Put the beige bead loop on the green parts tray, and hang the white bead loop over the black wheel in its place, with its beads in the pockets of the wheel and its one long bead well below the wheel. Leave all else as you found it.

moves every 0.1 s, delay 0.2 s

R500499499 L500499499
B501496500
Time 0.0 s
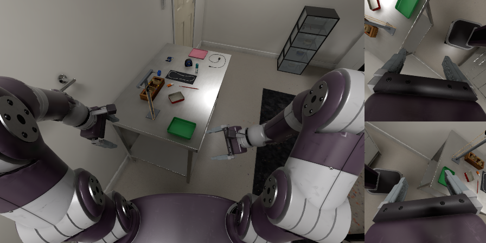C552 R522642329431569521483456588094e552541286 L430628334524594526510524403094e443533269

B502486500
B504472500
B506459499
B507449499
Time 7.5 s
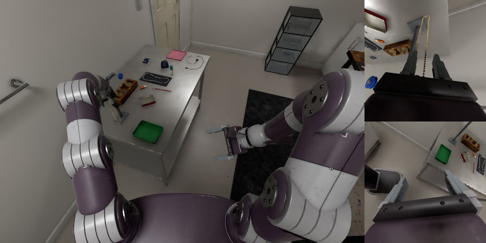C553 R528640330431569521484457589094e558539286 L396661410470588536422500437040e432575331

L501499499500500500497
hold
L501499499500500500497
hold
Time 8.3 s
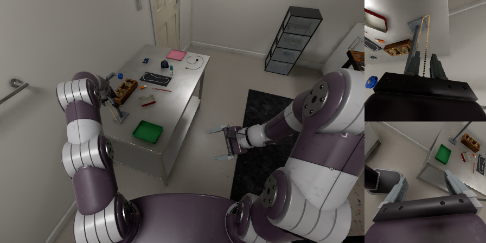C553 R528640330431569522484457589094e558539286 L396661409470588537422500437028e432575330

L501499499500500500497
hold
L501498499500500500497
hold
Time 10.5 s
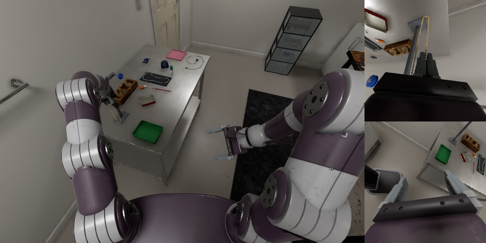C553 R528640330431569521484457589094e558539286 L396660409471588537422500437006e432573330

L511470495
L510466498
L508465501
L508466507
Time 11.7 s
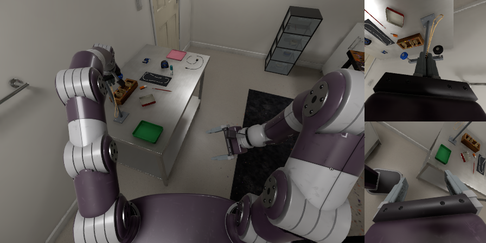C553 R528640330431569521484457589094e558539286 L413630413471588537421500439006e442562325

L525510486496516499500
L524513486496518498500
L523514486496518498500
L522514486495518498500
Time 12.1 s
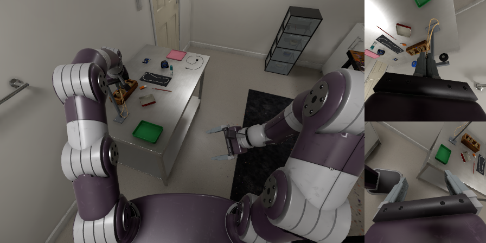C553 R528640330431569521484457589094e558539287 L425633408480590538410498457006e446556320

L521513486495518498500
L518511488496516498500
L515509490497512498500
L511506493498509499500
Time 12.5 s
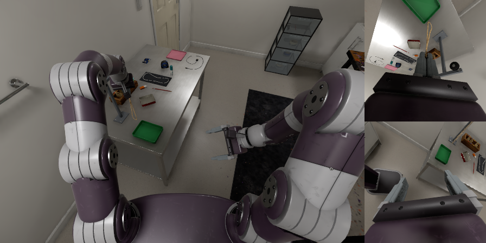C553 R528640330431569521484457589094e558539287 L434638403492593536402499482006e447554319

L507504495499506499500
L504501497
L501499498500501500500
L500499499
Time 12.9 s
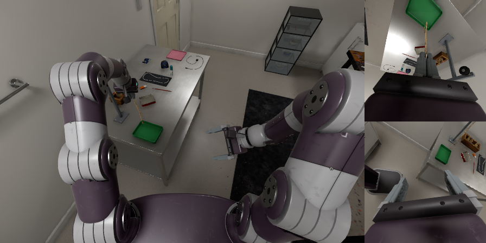C553 R528640330431569521484457589094e558539287 L438641400497594534400500493006e447554319

hold
hold
hold
hold
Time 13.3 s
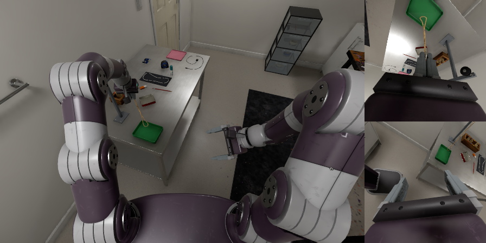C553 R528640330431569522484457589094e558539287 L439641400498594534400500494006e447554319

hold
hold
hold
hold
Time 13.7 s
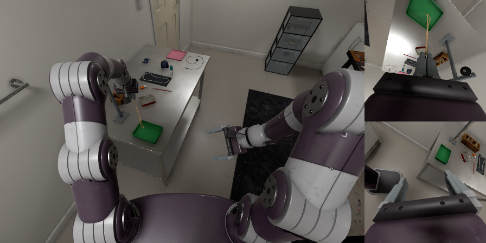C553 R528640330431569522484457589094e558539287 L439641400498594534400500494006e447554319

hold
hold
hold
hold
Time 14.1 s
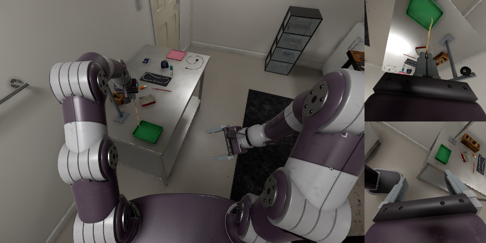C553 R528640330431569522484457589094e558539287 L439641400498594534400500494006e447554319

hold
hold
hold
hold
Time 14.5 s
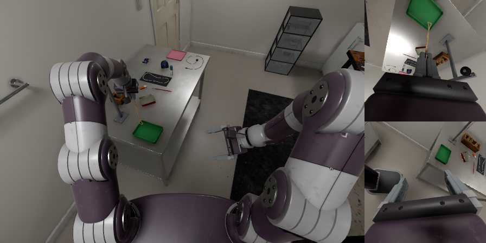C553 R528640330431569522484457589094e558539287 L439641400498594534400500494006e447554319

hold
hold
hold
hold
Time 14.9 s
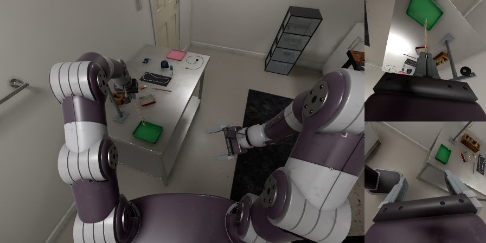C553 R528640330431569522484457589094e558539287 L439641400498594534400500494006e447554319

hold
hold
hold
hold
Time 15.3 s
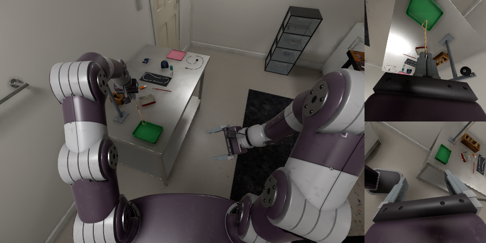C553 R528640330431569522484457589094e558539287 L439641400498594534400500494006e447554319

hold
hold
hold
hold
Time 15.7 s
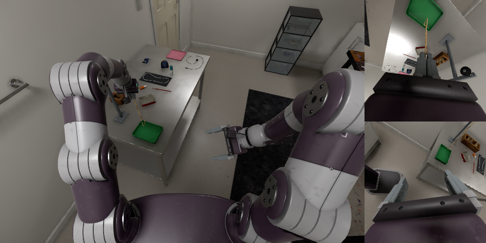C553 R528640330431569522484457589094e558539287 L439641400498594534400500494006e447554319

hold
hold
hold
hold
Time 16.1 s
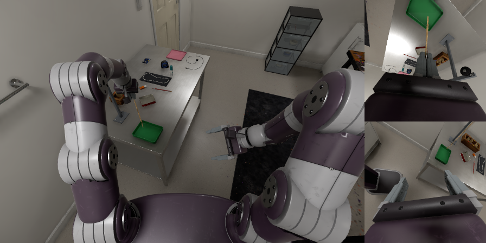C553 R528640330431569522484457589094e558539287 L439641400498594534400500494006e447554319

hold
hold
hold
hold
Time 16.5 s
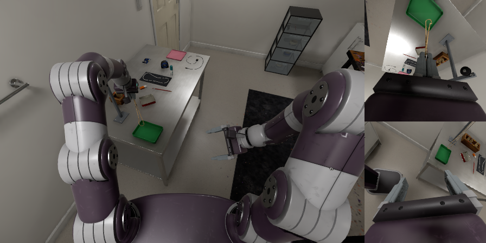C553 R528640330431569522484457589094e558539287 L439641400498594534400500494006e447554319

hold
hold
hold
hold
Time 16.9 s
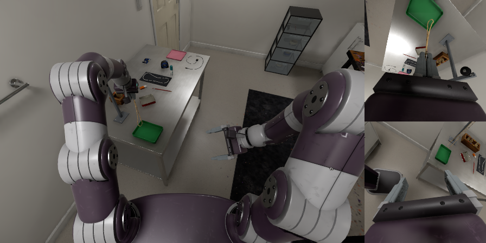C553 R528640330431569522484457589094e558539287 L439641400498594534400500494006e447554319

hold
hold
hold
hold
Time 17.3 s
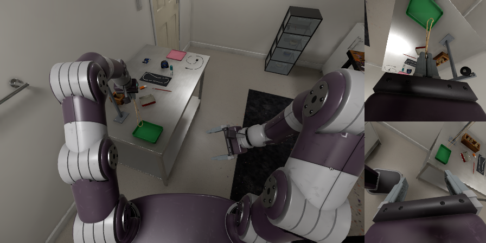C553 R528640330431569522484457589094e558539287 L439641400498594534400500494006e447554319

hold
hold
hold
hold
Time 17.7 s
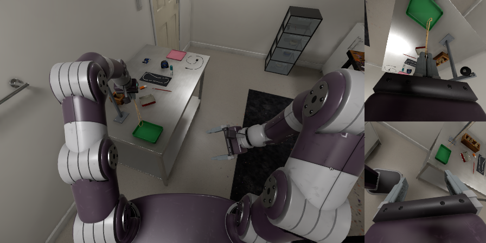C553 R528640330431569522484457589094e558539287 L439641400498594534400500494006e447554319

hold
hold
hold
hold
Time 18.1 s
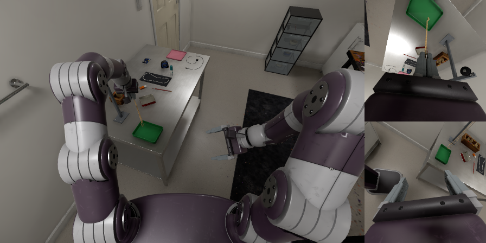C553 R528640330431569522484457589094e558539287 L439641400498594534400500494006e447554319

hold
hold
hold
hold
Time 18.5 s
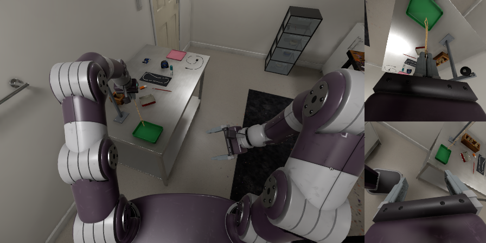C553 R528640330431569522484457589094e558539287 L439641400498594534400500494006e447554319

hold
hold
hold
hold
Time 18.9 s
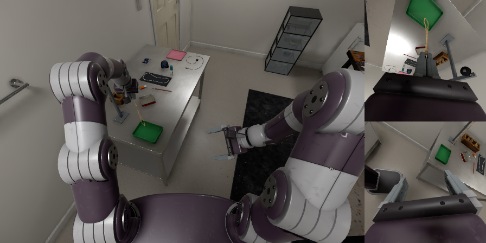C553 R528640330431569522484457589094e558539287 L439641400498594534400500494006e447554319

hold
hold
hold
hold
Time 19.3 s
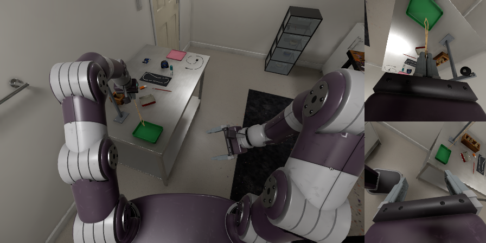C553 R528640330431569522484457589094e558539287 L439641400498594534400500494006e447554319

hold
hold
hold
hold
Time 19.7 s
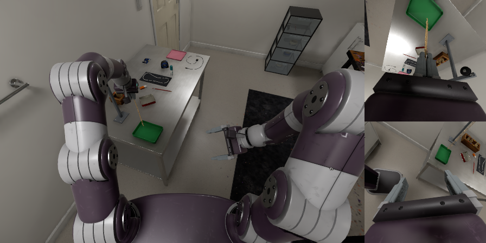C553 R528640330431569522484457589094e558539287 L439641400498594534400500494006e447554319

hold
hold
hold
hold
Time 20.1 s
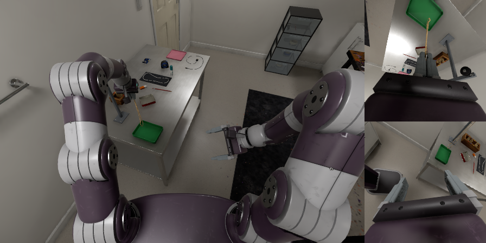C553 R528640330431569522484457589094e558539287 L439641400498594534400500494006e447554319

hold
hold
hold
hold
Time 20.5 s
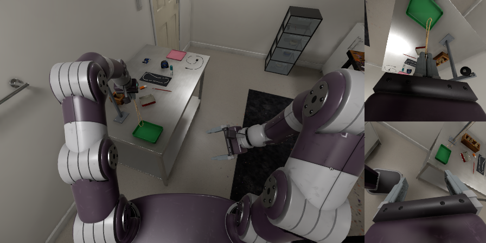C553 R528640330431569522484457589094e558539287 L439641400498594534400500494006e447554319

hold
hold
hold
hold
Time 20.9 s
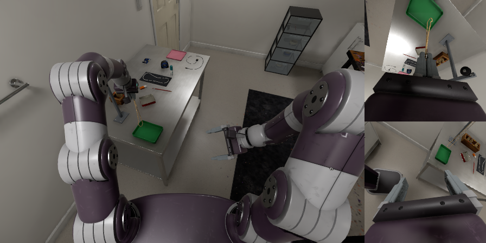C553 R528640330431569522484457589094e558539287 L439641400498594534400500494006e447554319

hold
hold
hold
L500502498
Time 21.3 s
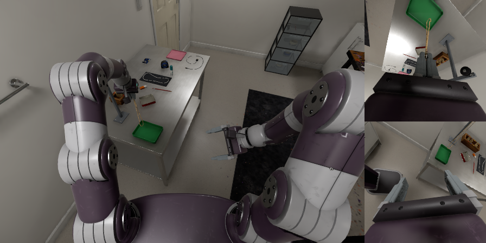C553 R528640330431569522484457589094e558539287 L439641400498594534400500494006e447554319

L501506498
L501512498
L501517498
L501523498
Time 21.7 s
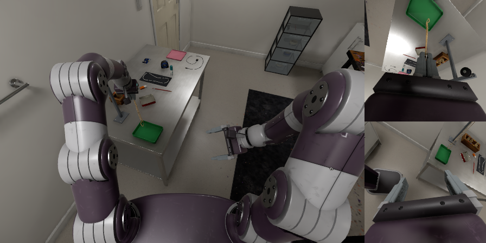C553 R528640330431569522484457589094e558539287 L439643400498594535400500494006e447555320

L501528498
L502533497500500499500
L504535496
L506536494
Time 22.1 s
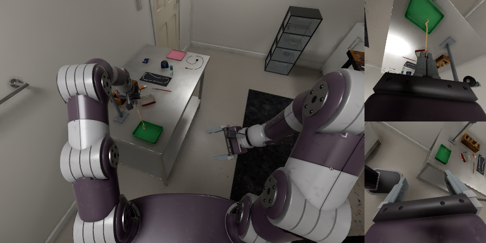C553 R528640330431569522484457589094e558539287 L439652400497594534400500494006e447558322

L508538493
L510539494
L511541494
L512541495
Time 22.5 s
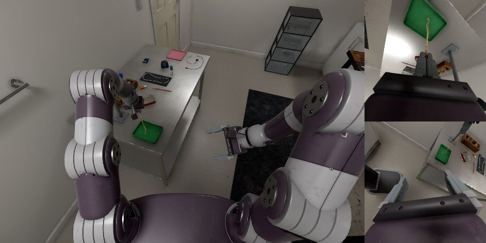C553 R528640330431569522484457589094e558539286 L442670398498594534400500494006e448568329

L511541497
L510542499
L508542502
L506543503
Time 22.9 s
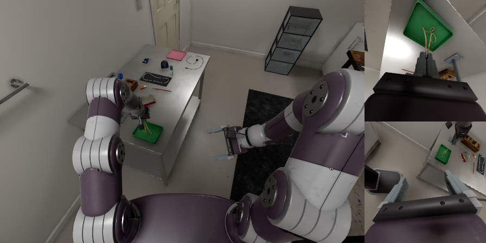C553 R528640330431569522484457589094e558539287 L446688396498594534400500494006e450580335

L502542504
L498539505
L494534505
L493529504
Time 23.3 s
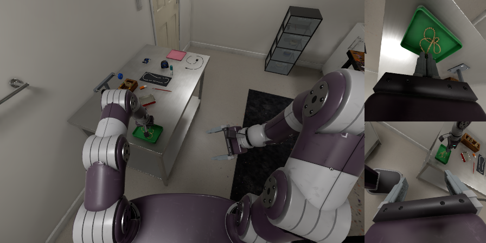C553 R528640330431569522484457589094e558539286 L448707398498594534400500494006e451595340

L493522503
L494514502
L495508500
hold
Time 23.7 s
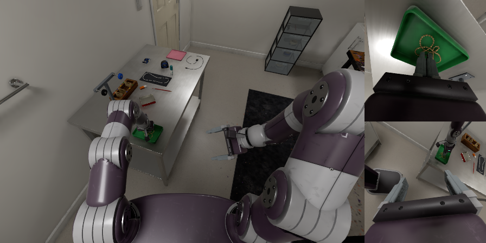C553 R528640330431569522484457589094e558539286 L446717399498594534400500494006e449604341

hold
hold
L500499500
hold
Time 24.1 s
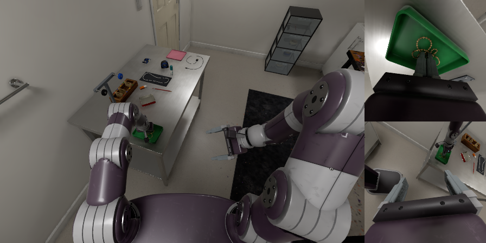C553 R528640330431569522484457589094e558539286 L445720399498594534400500494006e448607341

hold
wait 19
L500499499500500500514
hold
hold
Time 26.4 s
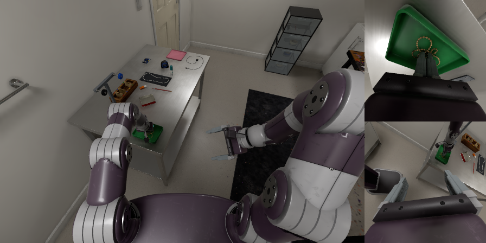C553 R528640330431569522484457589094e558539286 L445720400498594534400500494007e448607341

hold
hold
hold
L500497498
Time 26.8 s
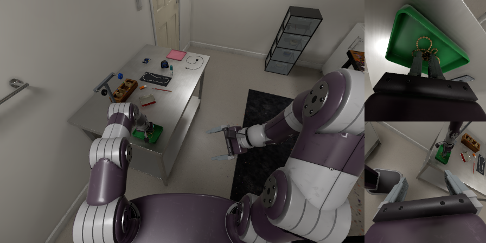C553 R528640330431569522484457589094e558539286 L445720400498594534400500494020e448607341

L500492497
L500485496
L500474494500499500500
L499466492500498500500
L495463492500495500500
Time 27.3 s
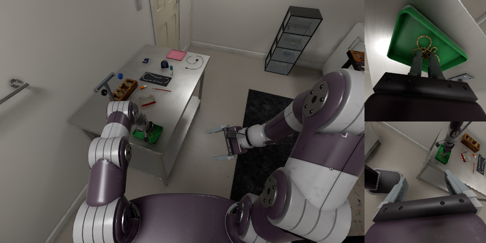C553 R528640330431569521484457589094e558539286 L445717399498594534400500494020e448604341

Re500500500 L492465493500491500500e499467494
L488470494501486501500
L484476496502483501500
L481481497502481501500
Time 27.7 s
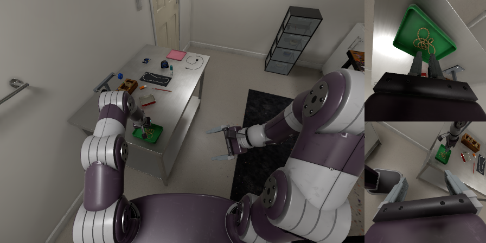C553 R528640330431569521484457589094e558539287 L443701396495594535401500484020e448587337

L481482497501481501500
L481482497502480502500
L482483497502480502500
L482483497502480501500
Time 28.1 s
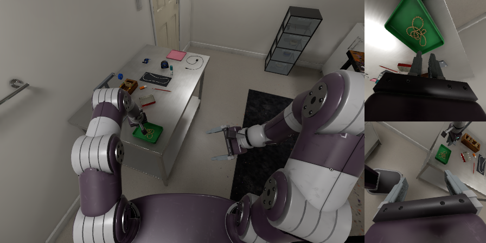C553 R528640330431569521484457589094e558539287 L436695395486593535408500462020e448584334

L482483497502481501500
L484485497501484501500
L487487497501486501500
L490490498501490501500
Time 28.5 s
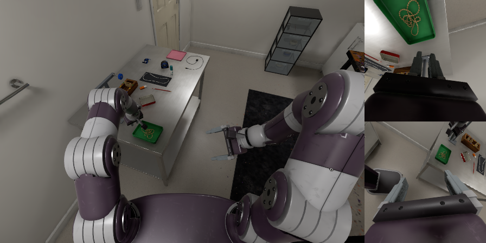C553 R528640330431569521484457589094e558539287 L427687394474591531424500435020e447581330

L494493498501493501500
L497497498
hold
L500499499
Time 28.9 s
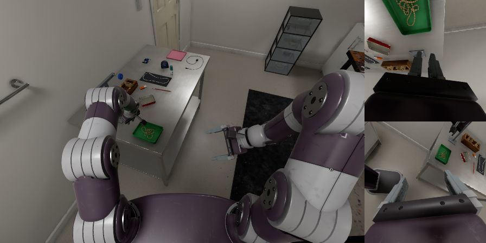C553 R528640330431569521484457589094e558539287 L424684394469591529433500426020e447580330

hold
hold
B502498501
B506495503
B511492505
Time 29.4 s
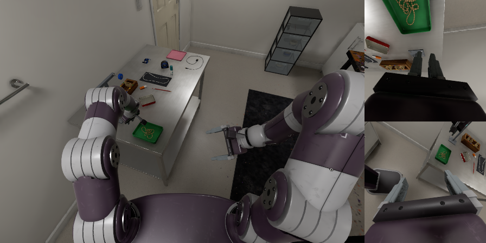C553 R528640330431569521484457589094e558539287 L424684394469591528433500425020e447580330

B516489506
B520485508
B524482510
B528479512
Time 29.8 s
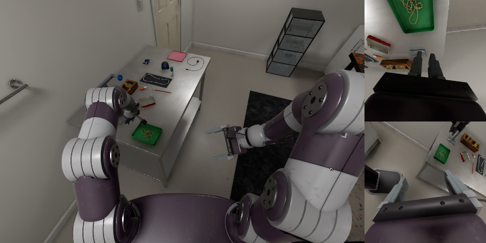C552 R530643331431569521483457588094e560542287 L425687393468591528434500425020e448583329

B531477513
B535474515
B539471516
B543468518
